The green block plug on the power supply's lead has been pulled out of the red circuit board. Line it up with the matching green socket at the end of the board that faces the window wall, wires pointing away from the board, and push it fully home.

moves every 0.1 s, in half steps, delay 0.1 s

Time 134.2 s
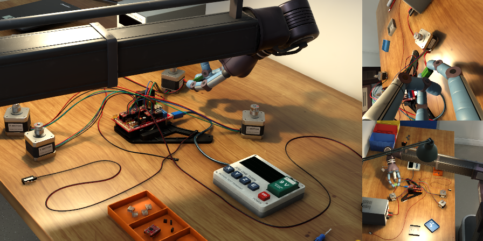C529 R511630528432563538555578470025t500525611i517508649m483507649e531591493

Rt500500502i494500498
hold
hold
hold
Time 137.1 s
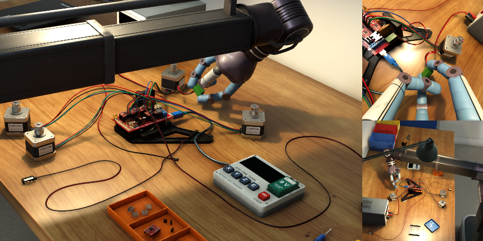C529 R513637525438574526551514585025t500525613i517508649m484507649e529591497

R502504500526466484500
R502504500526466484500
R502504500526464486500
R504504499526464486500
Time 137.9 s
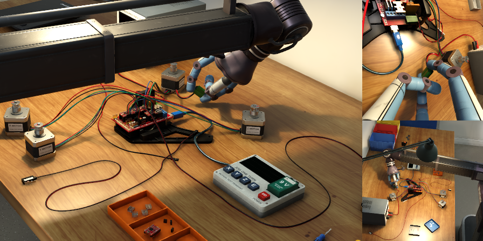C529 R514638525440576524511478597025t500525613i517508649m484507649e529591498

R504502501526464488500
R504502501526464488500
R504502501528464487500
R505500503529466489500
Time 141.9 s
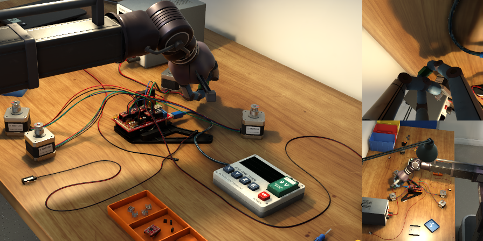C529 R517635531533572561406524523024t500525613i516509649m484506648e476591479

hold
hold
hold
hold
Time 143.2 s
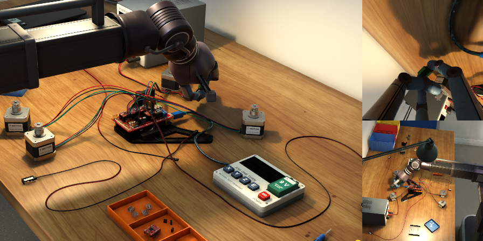C529 R517635531533572561406524523025t500525613i517509649m484506649e476591479

hold
hold
hold
hold
hold
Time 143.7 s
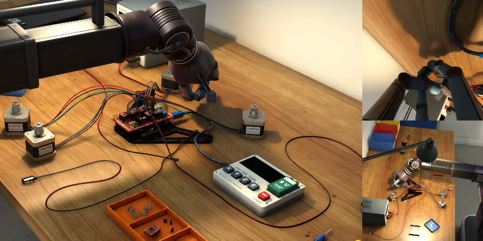C529 R517635531533572561406524523025t500525613i517509649m484506649e476591479

hold
hold
hold
R498500502492500487500
R499500506484502474500
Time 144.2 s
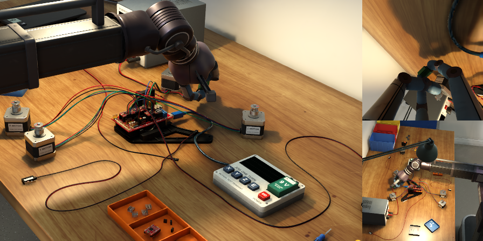C529 R517635531533572561406524523025t500525613i517509649m484506649e476591479

R497500509474502466500
R500498510474504466500
R501498506480502477500
R501498504490502487500
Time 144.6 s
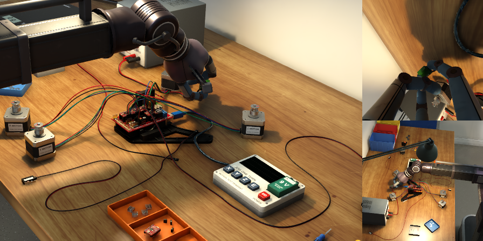C529 R517635532546572552411542520025t500525613i517509649m484506648e469591485

R500498500
hold
hold
Rt500493511
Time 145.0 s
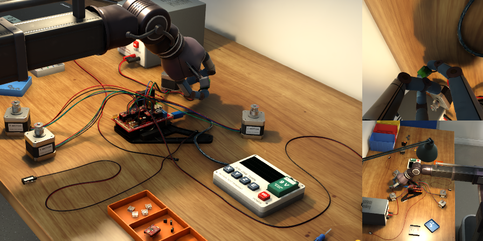C529 R517635532550571549414547519025t500525613i517509649m484506648e467591487

hold
Rt500493511
Rt500493508
Rt500493508
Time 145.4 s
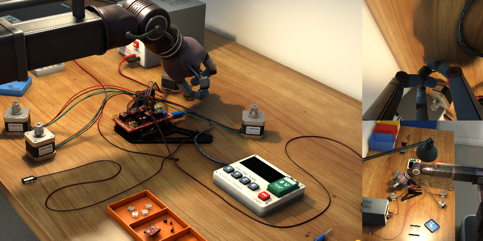C529 R517635532550571549414547519020t500518624i517509649m484506648e467591487

Rt500494507
Rt500496504
hold
Rt500496502
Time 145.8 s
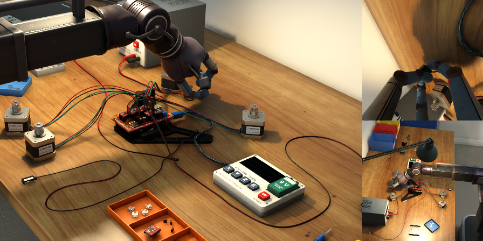C529 R517635532550571549414547519016t500512631i517509649m484506649e467591487

Rt500496502
Rt500496502
Rt500496502
Rt500496502
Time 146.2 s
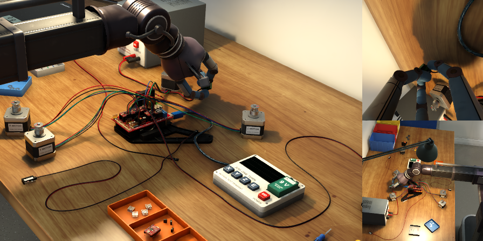C529 R517635532550571549414547519014t500509632i517510649m484506649e467591487

Rt500496502
hold
Rt500503497
Rt500505496
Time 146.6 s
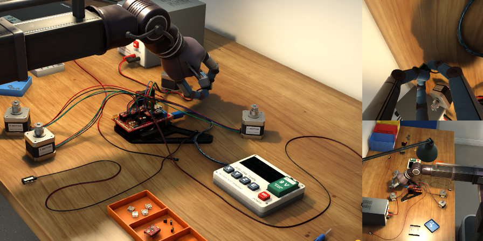C529 R517635532550571549414547519012t500506632i517509649m484506649e467591487

Rt500506496
Rt500503497
hold
hold
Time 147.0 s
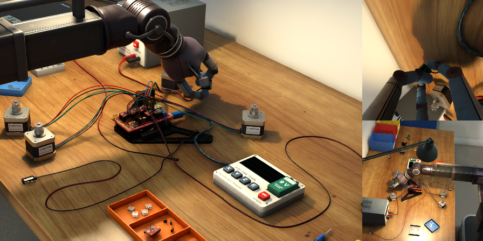C529 R517635532550571549414547519016t500512628i517510649m484506649e467591487

hold
hold
hold
hold
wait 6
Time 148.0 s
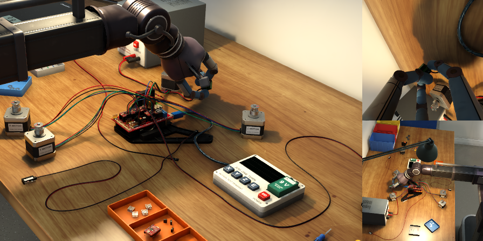C529 R517635532550571549414547519016t500512627i517510649m484506649e467591487

hold
hold
hold
hold
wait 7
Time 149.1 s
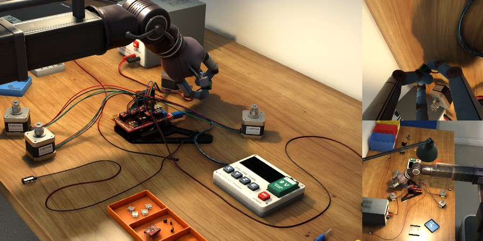C529 R517635532550571549414547519016t500512627i517510649m484506649e467591487

hold
hold
hold
hold
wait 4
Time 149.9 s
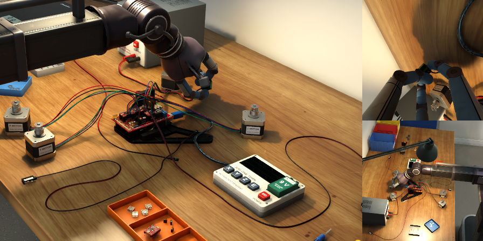C529 R517635532550571549414547519016t500512627i517510649m484506649e467591487

hold
hold
hold
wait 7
Rt500497501
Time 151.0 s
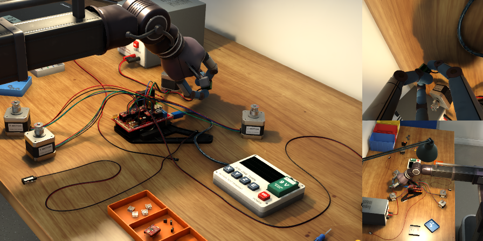C529 R517635532550571549414547519016t500512627i517510649m484506649e467591487

Rt500496502
Rt500497501
Rt500499500
hold
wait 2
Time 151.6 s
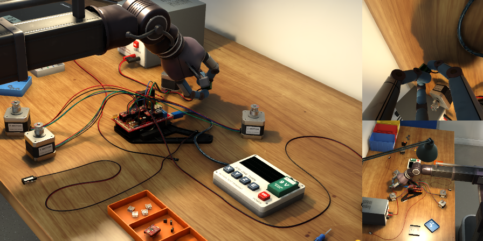C529 R517635532550571549414547519014t500509628i517510649m484506649e467591487

hold
hold
hold
hold
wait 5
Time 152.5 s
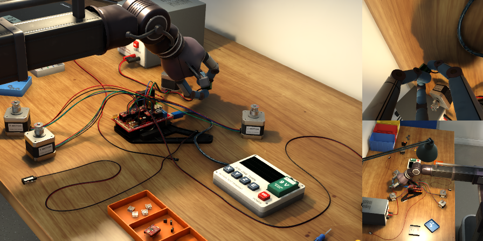C529 R517635532550571549414547519014t500508628i517510649m484506649e467591487

hold
hold
hold
hold
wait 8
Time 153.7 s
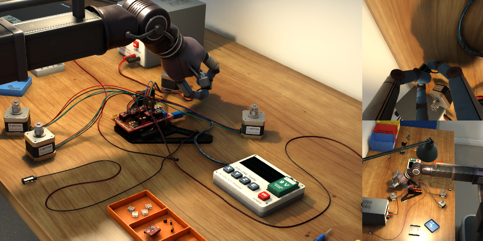C529 R517635532550571549414547519014t500509628i517510649m484506649e467591487

hold
hold
hold
hold
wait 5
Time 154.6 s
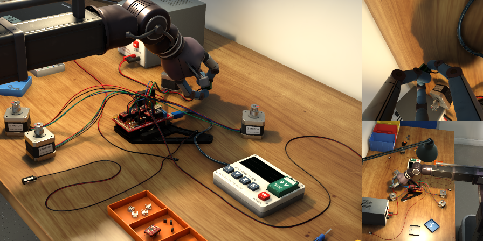C529 R517635532550571549414547519014t500509628i517510649m484506649e467591487

hold
hold
hold
hold
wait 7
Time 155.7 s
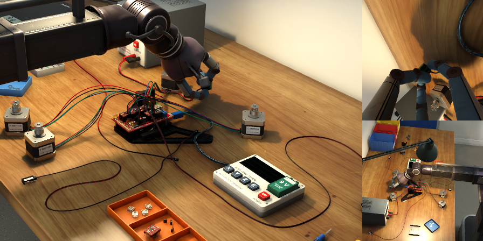C529 R517635532550571549414547519014t500508628i517510649m484506649e467591487

hold
hold
hold
hold
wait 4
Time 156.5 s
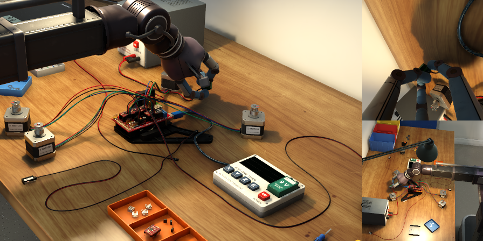C529 R517635532550571549414547519014t500509628i517510649m484506649e467591487

hold
hold
hold
hold
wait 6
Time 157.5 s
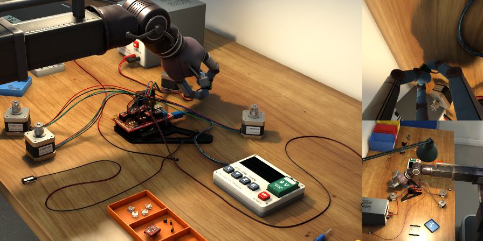C529 R517635532550571549414547519014t500508628i517510649m484506649e467591487

hold
hold
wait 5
Rt500495504
hold
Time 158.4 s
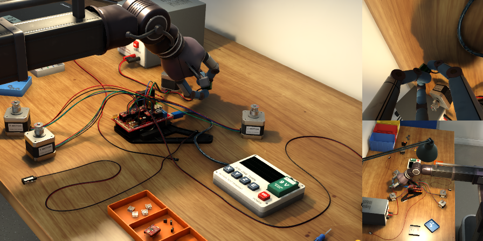C529 R517635532550571549414547519014t500508628i517510649m484506649e467591487

Rt500496504
hold
Rt500499502
Rt500498503
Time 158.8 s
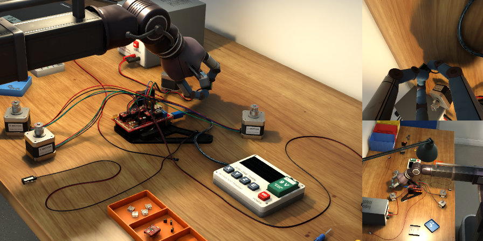C529 R517635532550571549414547519011t500504632i517510649m484506649e467591487

hold
hold
Rt500498503
Rt500498500
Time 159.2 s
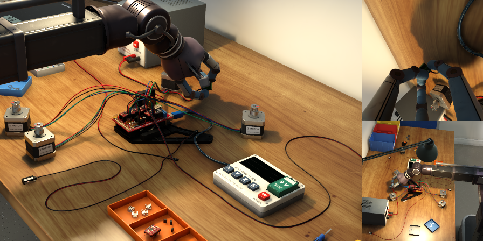C529 R517635532550571549414547519011t500504633i517510650m484506649e467591487

Rt500496501
hold
Rt500496501
R500500500498500498500
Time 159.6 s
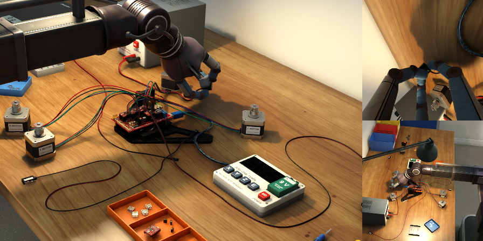C529 R517635532550571549414547519009t500502633i517510649m484506649e467591487

R503500504488502490500
R503500508477504481500
R506498513468504475500
R508496513464506476500
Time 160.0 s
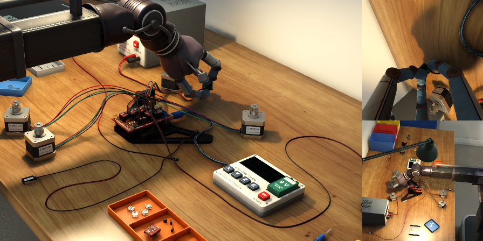C529 R518635533556572542418554516009t500501633i517510650m484506649e465591490

R506496509473504482500
hold
R502498500
hold
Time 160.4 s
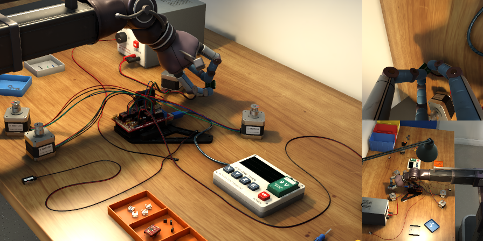C529 R519635534563571531424564509009t500500633i517510649m484506649e462591498

hold
hold
hold
hold
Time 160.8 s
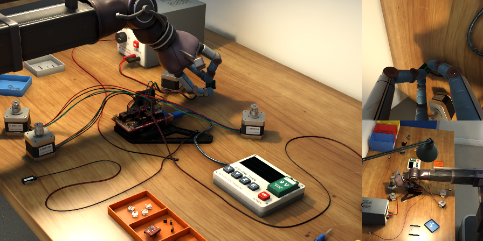C529 R519635534564571531424564509009t500500633i517510649m484506649e462591498

hold
Rt500496499
hold
Rt500496500
Rt500494502
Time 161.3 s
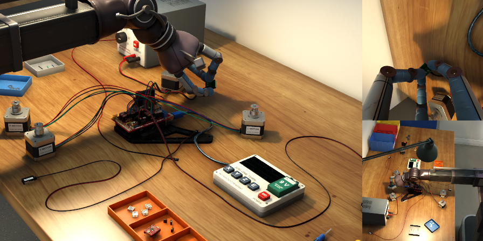C529 R519635534563571531424564509011t500496632i517510649m484506649e462591498

Rt500493503
Rt500493503
Rt500493503
hold
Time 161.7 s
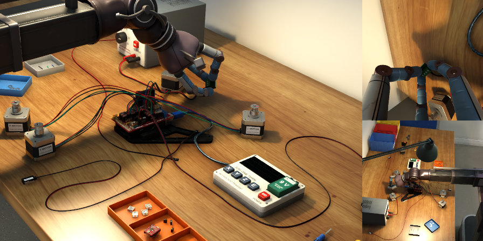C529 R519635534563571531424564509016t500489636i517510649m484506649e462591498

hold
R499502504509512507500
R499504508516522512500
R498506512523530517500
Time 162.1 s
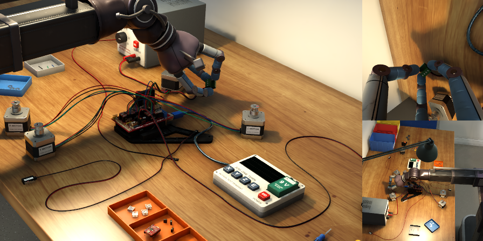C529 R519635534563571530423563513018t500485637i517510649m484506649e462591498

R498508514525532518500
R498508514525534518500
R498506514523532517500
R498504511516524512500
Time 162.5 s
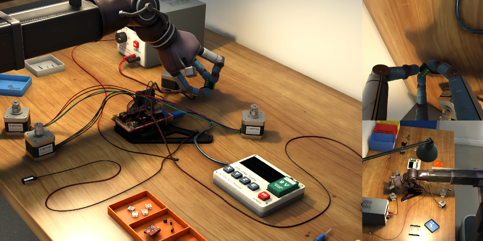C529 R519637536561574529422551537018t500485637i517509649m484507649e463591501

hold
hold
hold
hold
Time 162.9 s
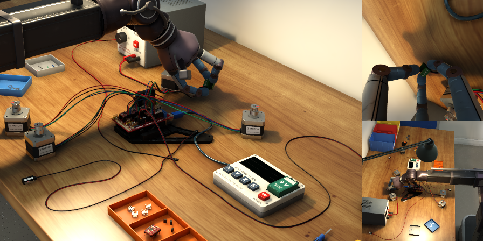C529 R519637537561574528423546545018t500485637i517508649m484507649e463591503

hold
hold
hold
hold
hold
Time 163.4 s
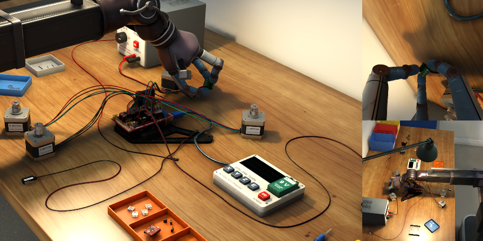C529 R519637537561574528423546545018t500485637i517508649m484507649e463591503

hold
hold
hold
hold
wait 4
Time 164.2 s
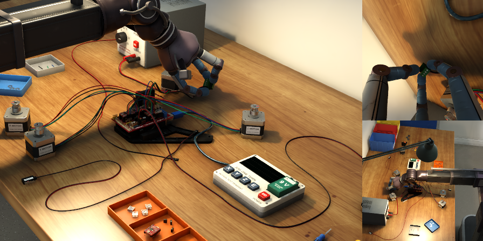C529 R519637537561574528423546545018t500485637i517508649m484507649e463591503

hold
hold
hold
hold
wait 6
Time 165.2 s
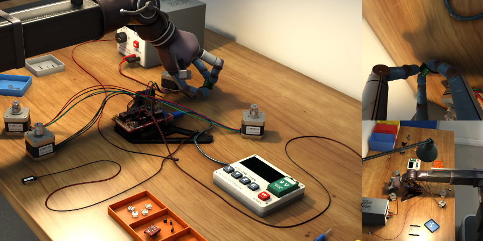C529 R519637537561574528423546545018t500485637i517508649m484507649e463591503

hold
hold
hold
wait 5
Rt500488505
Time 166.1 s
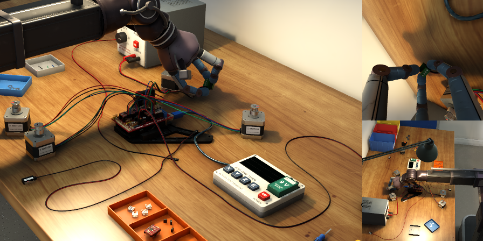C529 R519637537561574528423546545018t500485637i517508649m484507649e463591503

hold
Rt500488505
Rt500488504
Rt500488503
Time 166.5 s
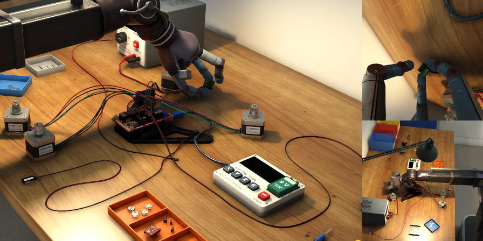C529 R519637537561574528423546545027t500472643i517508649m484507649e463591503

Rt500488503
Rt500489502
hold
hold
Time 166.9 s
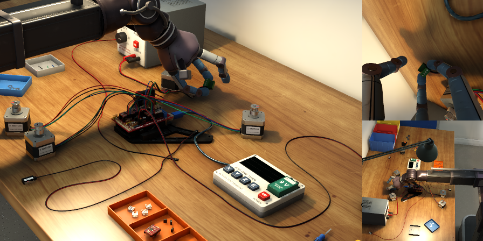C529 R519637537561574528423546545037t500456647i517508649m484507649e463591503

hold
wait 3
R500502500
R500504500
R500506500
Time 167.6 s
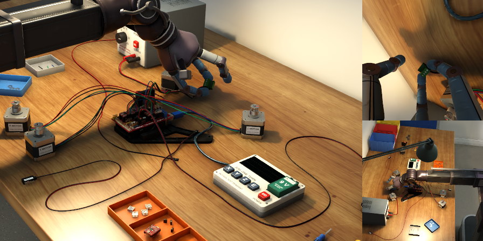C529 R519637537561575528423546545038t500455647i517508649m484507649e463591503

R500508498
hold
R500504500
hold
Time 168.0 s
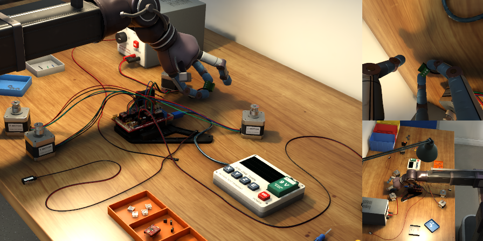C529 R519638537561574528423546545038t500455647i517508649m484507649e463592503

hold
R502500500493490497500
R506500499487482494500
R508500497482474491500
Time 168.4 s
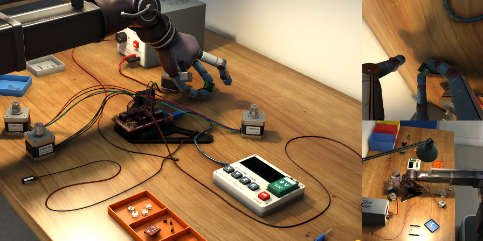C529 R519638537560575528422547542038t500455647i517508649m484507649e463592503

R508500499482474491500
R506500499
hold
R502500500498498498500
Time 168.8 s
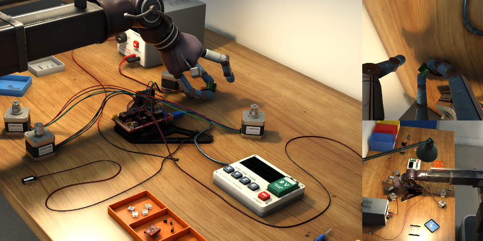C529 R520638537560575529420553527038t500455647i517508649m484507649e465592502

hold
hold
hold
hold
hold
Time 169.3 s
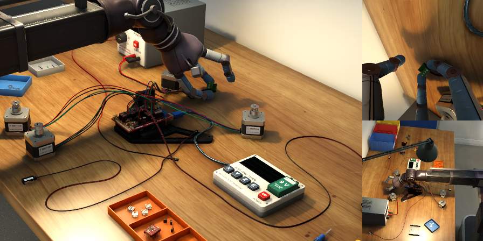C529 R520638537560575529420554527038t500455647i517509649m484507649e465592503

R500502500
R500504500
R500506500
hold
hold
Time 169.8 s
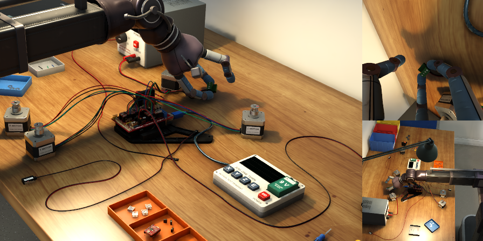C529 R520639537560575529420554527038t500455647i517509649m484507649e465593503

hold
hold
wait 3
Ri489495497m512497497
Rm512498497
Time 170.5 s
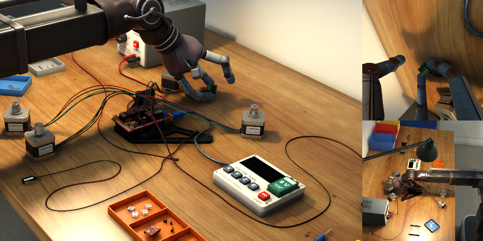C529 R520639537560575529420554527038t500455647i517509649m484506649e465593503

Ri489496497
hold
Ri489498497
hold
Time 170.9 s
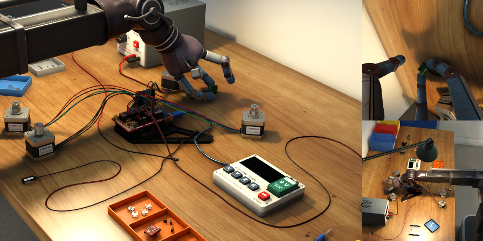C529 R520639537560575529420554527037t500455647i517507650m485506650e465593503

hold
hold
hold
Ri486496494m515496493
hold
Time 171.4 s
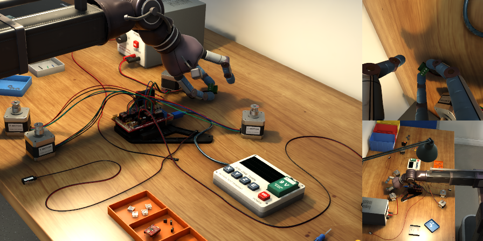C529 R520639537560575529420554527037t500455647i517507651m485506650e465593503

hold
hold
hold
Rm514498494
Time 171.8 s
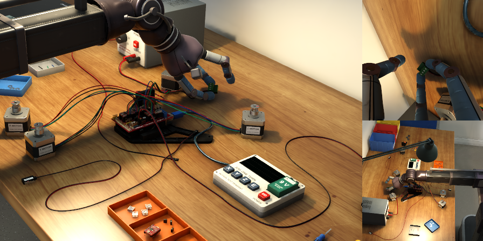C529 R520639537560575529420554527036t500455647i517506650m485504649e465593503

hold
hold
hold
hold
